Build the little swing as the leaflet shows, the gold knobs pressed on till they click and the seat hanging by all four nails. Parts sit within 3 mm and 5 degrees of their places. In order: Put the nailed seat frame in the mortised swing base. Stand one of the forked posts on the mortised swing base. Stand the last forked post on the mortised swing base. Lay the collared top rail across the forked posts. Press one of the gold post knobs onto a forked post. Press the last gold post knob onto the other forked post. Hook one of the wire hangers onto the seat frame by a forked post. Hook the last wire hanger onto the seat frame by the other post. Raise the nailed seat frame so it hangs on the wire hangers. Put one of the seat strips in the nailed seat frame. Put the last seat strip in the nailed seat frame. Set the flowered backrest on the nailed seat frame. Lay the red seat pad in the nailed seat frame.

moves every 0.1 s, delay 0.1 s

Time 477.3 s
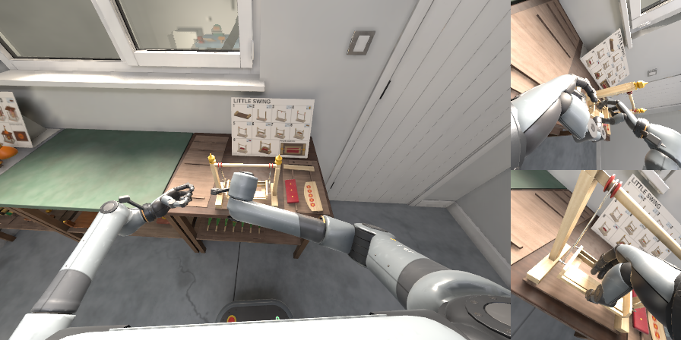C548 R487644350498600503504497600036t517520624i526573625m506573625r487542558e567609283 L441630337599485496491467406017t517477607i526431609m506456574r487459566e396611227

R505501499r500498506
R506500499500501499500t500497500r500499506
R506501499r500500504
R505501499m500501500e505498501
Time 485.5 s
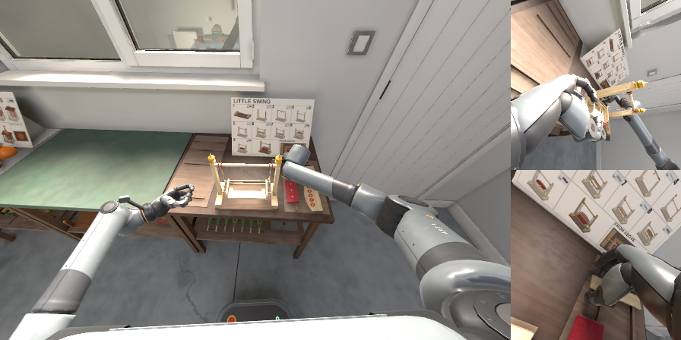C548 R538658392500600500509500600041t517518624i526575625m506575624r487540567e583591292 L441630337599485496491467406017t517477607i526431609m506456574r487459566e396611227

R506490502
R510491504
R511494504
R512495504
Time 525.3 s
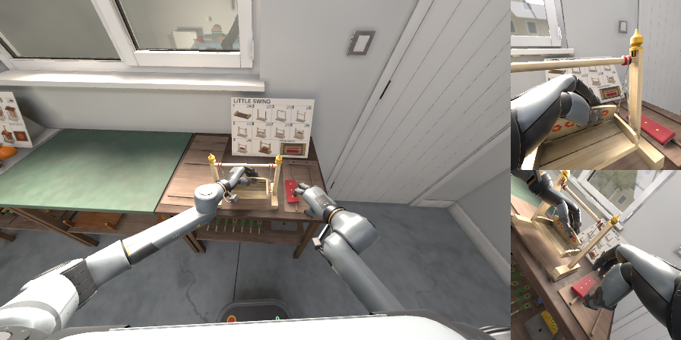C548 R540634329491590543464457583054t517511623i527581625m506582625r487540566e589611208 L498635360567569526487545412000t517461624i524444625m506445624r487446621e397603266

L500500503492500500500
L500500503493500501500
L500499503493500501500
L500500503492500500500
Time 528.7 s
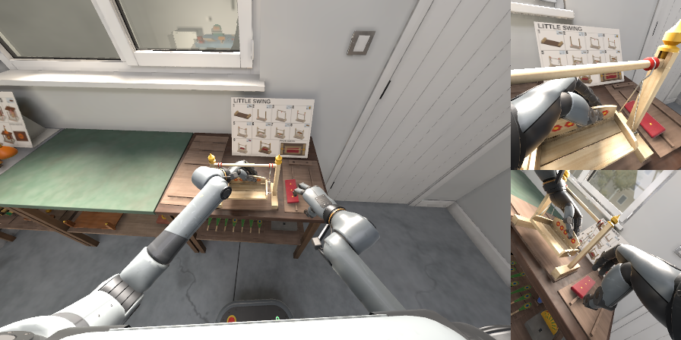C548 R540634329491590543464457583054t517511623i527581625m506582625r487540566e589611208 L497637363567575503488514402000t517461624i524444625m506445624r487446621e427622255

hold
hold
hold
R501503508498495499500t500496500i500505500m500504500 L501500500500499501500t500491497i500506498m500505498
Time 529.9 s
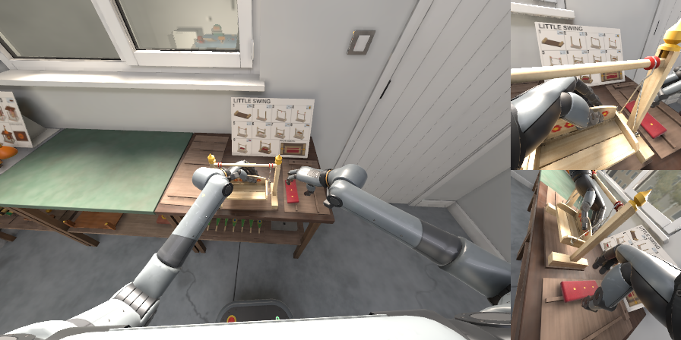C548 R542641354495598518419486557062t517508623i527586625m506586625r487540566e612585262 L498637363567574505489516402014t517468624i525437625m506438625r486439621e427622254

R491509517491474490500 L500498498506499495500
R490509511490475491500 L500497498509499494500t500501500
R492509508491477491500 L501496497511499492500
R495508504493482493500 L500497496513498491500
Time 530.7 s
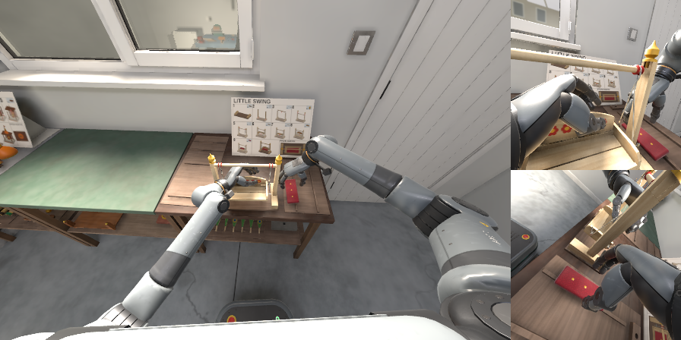C548 R540649362511599498401511504062t517508623i527586625m506586625r487540566e596585287 L499633362580552529500549413026t517474623i525432625m506432625r486432621e422624244

L498498497517497494500
L498498497517497496500
L499497496517496497500
R500500500 L499497494516495500500
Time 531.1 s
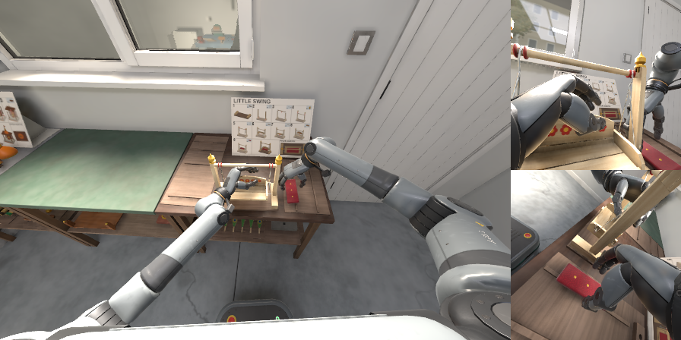C548 R540651362512599498401512505062t517508623i527586625m506586625r487540566e596585287 L498632360582537544507569428026t517474623i525432625m506432625r486432621e414620247

L500497493516494504500
L502498493513494508500
L502499494510493511500
L502499494506493514500
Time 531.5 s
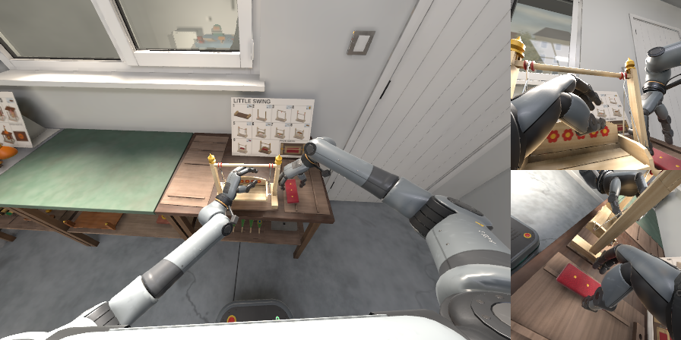C548 R540651362512599498401512505062t517508623i527586625m506586625r487540566e596585287 L497631358575532558507584446026t517474623i525432625m506432625r486432621e417622242

L502499492503494515500
L499498483499496510500
L496496472496499503500
L493495465495500501500
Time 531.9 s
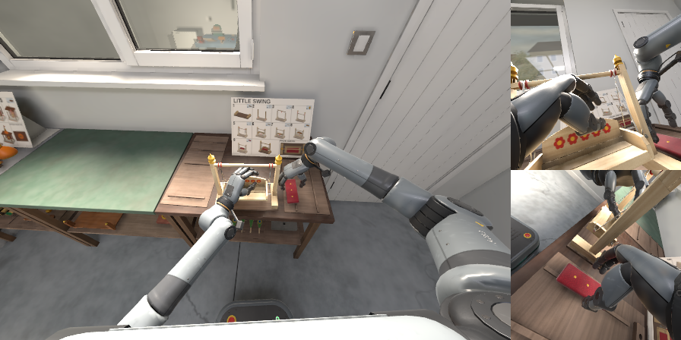C548 R540651361512599498401512505062t517508623i527586625m506586625r487540566e596585287 L497630352564542565497585448026t517474623i525432625m506432625r486432621e424625228

L490496462494500501500
L484496468496500505500
L476497476497500510500
L464498487498500513500
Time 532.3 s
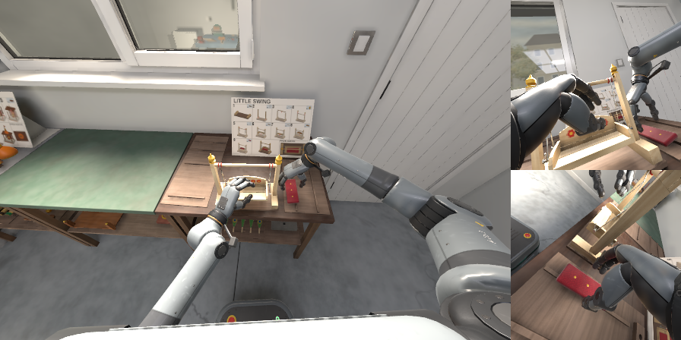C548 R539651362512599498401512505062t517508623i527586625m506586625r487540566e596585287 L491629338561550562492581442026t517474623i525432625m506432625r486432621e422622212

L453498495498500514500
L449498500498501514500
L449498501498500513500
L449497501498500514500
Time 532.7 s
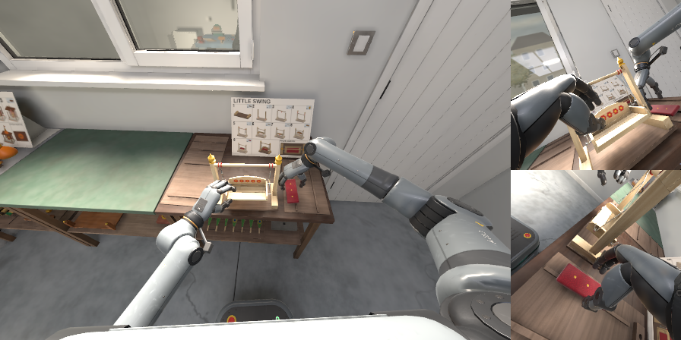C548 R540651362512599498401512505062t517508623i527586625m506586625r487540566e596585287 L470629336549563560475576440026t517474623i525432625m506432625r486432621e406614210

L450497499498500516500
L452498498498500517500
L455501498498499516500
L464501498498499512500
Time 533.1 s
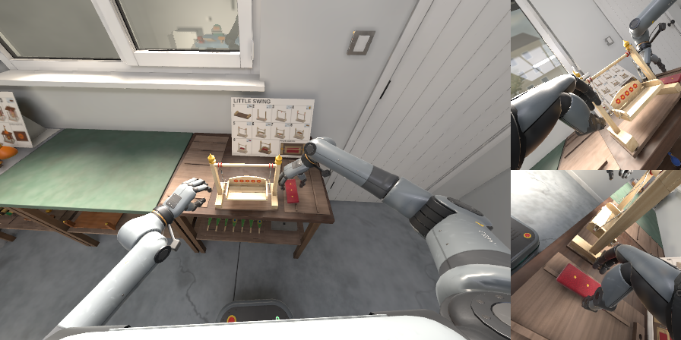C548 R540651362512599498401512505062t517508623i527586625m506586625r487540566e596585287 L448628336532575559458566438026t517474623i525432625m506432625r486432621e390601209

L473501498498500509500
L481501499499500507500
L487501499499500506500
L493501499
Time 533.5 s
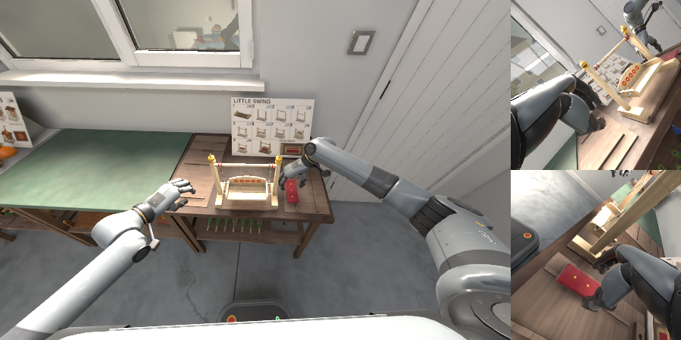C548 R540651362512599498401512505062t517508623i527586625m506586625r487540566e596585287 L436629335521579557450559436026t517474623i525432625m506432625r486432621e384593209

L497501499
hold
L500500500
hold
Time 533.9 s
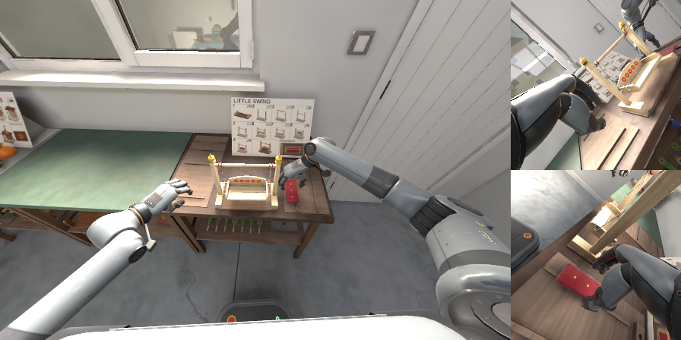C548 R540651362512599498401512505062t517508623i527586625m506586625r487540566e596585287 L435629335520580557449558436026t517474623i525432625m506432625r486432621e383593209

hold
R501506500500499500500
R501513501
R501515501
R501513500
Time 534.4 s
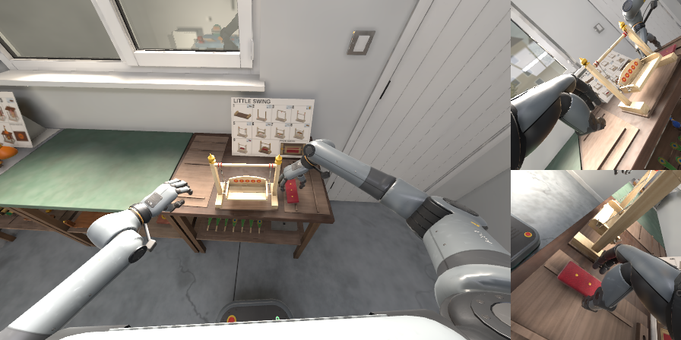C548 R540655362512599498401512504062t517508623i527586625m506586625r487540566e595587287 L435629335520580557449558436026t517474623i525432625m506432625r486432621e383593209

R501510499
R502507499
R501503500
hold
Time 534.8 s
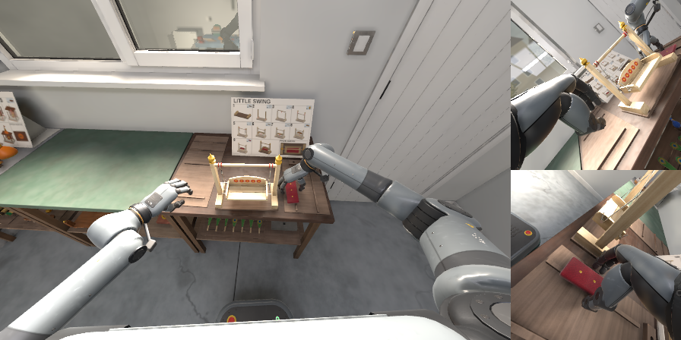C548 R541658362512599498401512504062t517508623i527586625m506586625r487540566e594588287 L435629335520580557449558436026t517474623i525432625m506432625r486432621e383593209

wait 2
Rt500506500i500496500m500495500
hold
Ri500496500m500495500
Rt500504500i500495500m500495500
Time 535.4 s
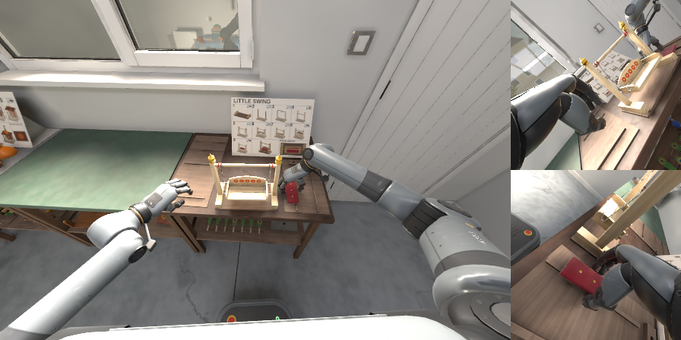C548 R540658362512599498401512504053t517512623i527583625m506581625r487540566e594588287 L435629335520580557449558436026t517474623i525432625m506432625r486432621e383593209

Rt500504500i500495500m500494500
Rt500499500i500495500m500499500
Rt500502500i500499500m500499499
Rt500507500i500499500m500497499r500500499
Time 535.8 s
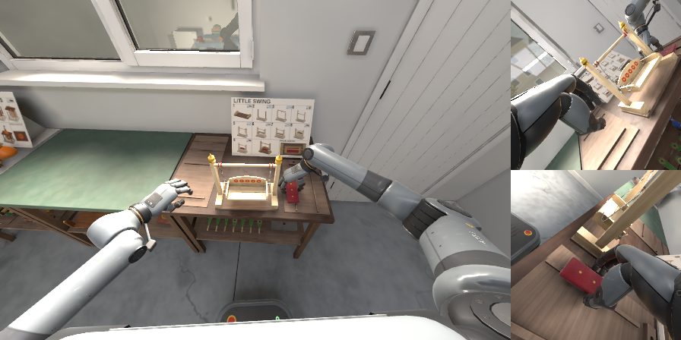C548 R540658362512599498401512504050t517512624i526578625m506579625r487540566e594588287 L435629335520580557449558436026t517474623i525432625m506432625r486432621e383593209

Rt501511499i500497499m500495499r500500497
Rt501512499i500496499m500495499
Ri500495500m500494499r500500497
R500498500i500494500m500493499r500500497
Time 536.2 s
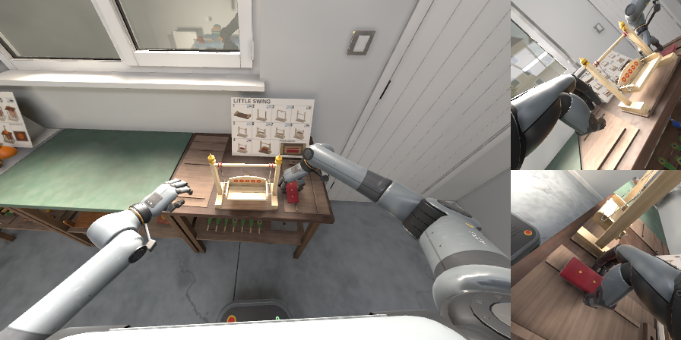C548 R540658362512599498401512504048t517514624i526579624m506578625r487540564e594588287 L435629335520580557449558436026t517474623i525432625m506432625r486432621e383593209

R500496500r500500497
R500493500r500500497
R500491499
R500488499r500501497
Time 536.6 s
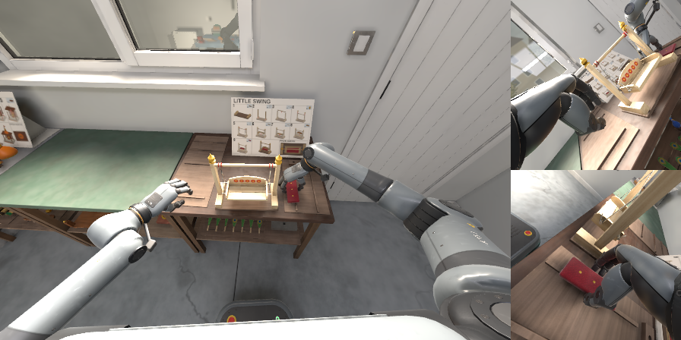C548 R540656362512599498401512504048t517514624i526578625m506578625r487540560e595587287 L435629335520580557449558436026t517474623i525432625m506432625r486432621e383593209

R501485498
R505483491499502497500
R510482482498505494500m500494499r500501499
R513481468499510490500
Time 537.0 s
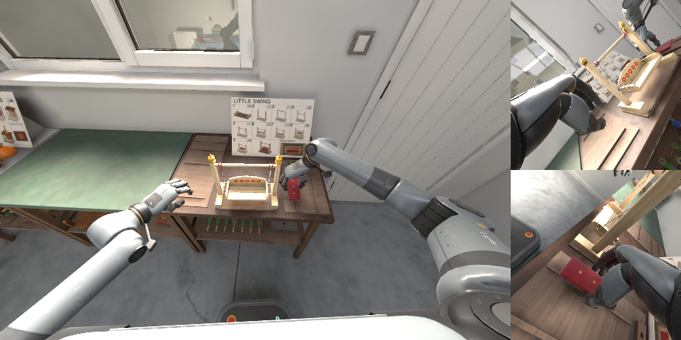C548 R542650359515599497401515506048t517514624i526578625m506578625r487541557e600583284 L435629335520580557449558436026t517474623i525432625m506432625r486432621e383593209

R513480457500515486500
R505483451502520484500
R493486453505524485500
R476490461509526490500
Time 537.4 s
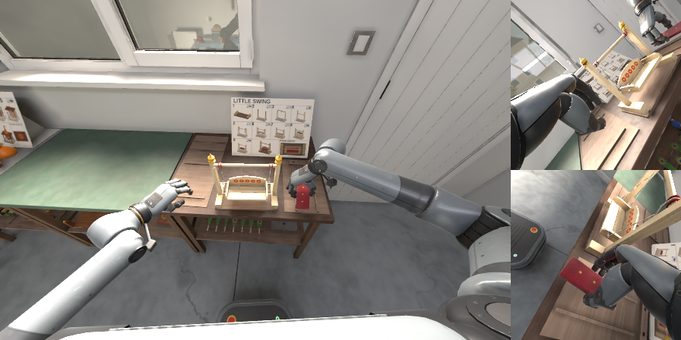C548 R546642340534594493411535531048t517514624i526578625m506578625r487542557e611577273 L435629335520580557449558436026t517474623i525432625m506432625r486432621e383593210

R461492471513527494500
R448493482516526499500
R441493491517524503500
R438493497518523506500
